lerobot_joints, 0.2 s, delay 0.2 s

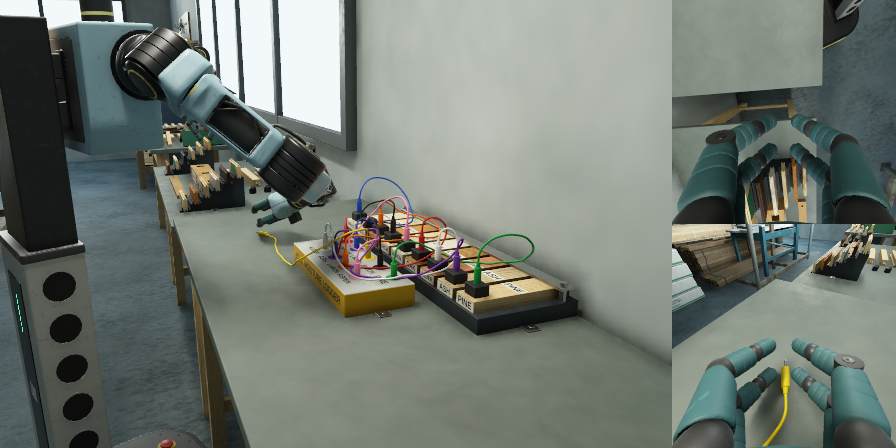R joints 38 38 -68 88 116 -50 5, 408 11 57, -14 87 -46, 99 16 1, 15, tips 19 -16 131, 19 16 131, -19 16 131, -19 -16 131. L joints 90 76 -86 103 96 -94 2, 443 366 227, -4 -8 -100, -91 42 0, 14, tips 19 15 131, 19 -15 131, -19 -15 131, -19 15 131. Torso joints 737. Base. Camera -336 -1176 419, 61 74 -27, 77 -64 -2
{"right_j1.pos": 38.2, "right_j2.pos": 37.6, "right_j3.pos": -68.1, "right_j4.pos": 88.2, "right_j5.pos": 115.8, "right_j6.pos": -49.8, "right_j7.pos": 4.7, "right_grip.pos": 14, "right_thumb_x.pos": 18.7, "right_thumb_y.pos": -15.6, "right_thumb_z.pos": 130.7, "right_index_x.pos": 18.6, "right_index_y.pos": 15.7, "right_index_z.pos": 130.6, "right_middle_x.pos": -18.6, "right_middle_y.pos": 15.8, "right_middle_z.pos": 130.7, "right_ring_x.pos": -18.6, "right_ring_y.pos": -15.7, "right_ring_z.pos": 130.9, "left_j1.pos": 90.0, "left_j2.pos": 75.7, "left_j3.pos": -86.0, "left_j4.pos": 102.6, "left_j5.pos": 95.9, "left_j6.pos": -93.6, "left_j7.pos": 2.3, "left_grip.pos": 12, "left_thumb_x.pos": 18.6, "left_thumb_y.pos": 14.9, "left_thumb_z.pos": 131.5, "left_index_x.pos": 18.6, "left_index_y.pos": -15.0, "left_index_z.pos": 131.1, "left_middle_x.pos": -18.6, "left_middle_y.pos": -15.0, "left_middle_z.pos": 131.2, "left_ring_x.pos": -18.6, "left_ring_y.pos": 14.7, "left_ring_z.pos": 131.2, "t1.pos": 737.2, "forward.pos": 0.0, "left.pos": 0.0, "turn_left.pos": 0.0}

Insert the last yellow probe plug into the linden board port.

{"right_j1.pos": 29.1, "right_j2.pos": 38.0, "right_j3.pos": -60.2, "right_j4.pos": 85.2, "right_j5.pos": 126.7, "right_j6.pos": -50.8, "right_j7.pos": -7.3, "right_grip.pos": 14, "right_thumb_x.pos": 18.7, "right_thumb_y.pos": -15.7, "right_thumb_z.pos": 130.6, "right_index_x.pos": 18.6, "right_index_y.pos": 15.9, "right_index_z.pos": 130.6, "right_middle_x.pos": -18.6, "right_middle_y.pos": 16.2, "right_middle_z.pos": 131.1, "right_ring_x.pos": -18.6, "right_ring_y.pos": -15.6, "right_ring_z.pos": 130.9, "left_j1.pos": 89.9, "left_j2.pos": 75.7, "left_j3.pos": -86.0, "left_j4.pos": 102.5, "left_j5.pos": 95.8, "left_j6.pos": -93.6, "left_j7.pos": 2.3, "left_grip.pos": 12, "left_thumb_x.pos": 18.6, "left_thumb_y.pos": 15.0, "left_thumb_z.pos": 131.5, "left_index_x.pos": 18.6, "left_index_y.pos": -15.4, "left_index_z.pos": 131.3, "left_middle_x.pos": -18.6, "left_middle_y.pos": -15.4, "left_middle_z.pos": 131.3, "left_ring_x.pos": -18.6, "left_ring_y.pos": 14.6, "left_ring_z.pos": 131.2, "t1.pos": 737.3, "forward.pos": 0.0, "left.pos": 0.0, "turn_left.pos": 0.0}
